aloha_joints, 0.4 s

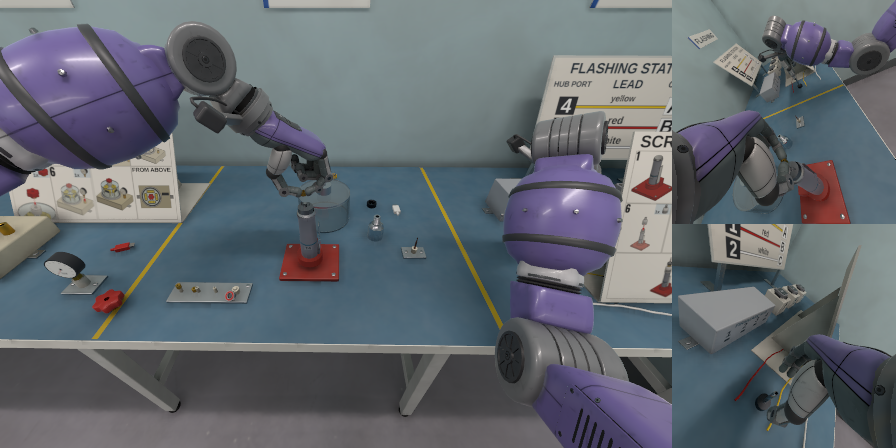R joints 79 10 12 88 -38 -111 44, 575 -414 86, 0 0 -100, 17 -99 0, 54, tips 15 13 124, 24 81 125, 6 81 125, -10 40 66. L joints 125 38 -78 90 103 -68 -19, 565 53 178, 0 0 -100, -33 94 0, 0, tips 17 -34 106, 19 -53 108, 6 -44 69, -10 -41 61. Torso joints 311. Base. Head 0 40. Camera 202 0 421, 77 0 -64, 0 -100 0
[2.186, 0.658, -1.360, 1.568, 1.794, -1.182, -0.336, 0.00, 0.017, -0.034, 0.106, 0.019, -0.053, 0.108, 0.006, -0.044, 0.069, -0.010, -0.041, 0.061, 1.387, 0.168, 0.204, 1.535, -0.656, -1.945, 0.768, 0.56, 0.015, 0.013, 0.124, 0.024, 0.081, 0.125, 0.006, 0.081, 0.125, -0.010, 0.040, 0.066, 0.311, 0.000, 0.000, 0.000, 0.002, 0.699]

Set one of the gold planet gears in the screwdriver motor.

[2.181, 0.659, -1.362, 1.572, 1.788, -1.177, -0.335, 0.00, 0.018, -0.037, 0.106, 0.019, -0.051, 0.107, 0.006, -0.044, 0.069, -0.010, -0.041, 0.060, 1.387, 0.168, 0.204, 1.535, -0.656, -1.945, 0.768, 0.56, 0.015, 0.012, 0.124, 0.024, 0.081, 0.125, 0.006, 0.082, 0.125, -0.010, 0.040, 0.066, 0.311, 0.000, 0.000, 0.000, 0.000, 0.699]
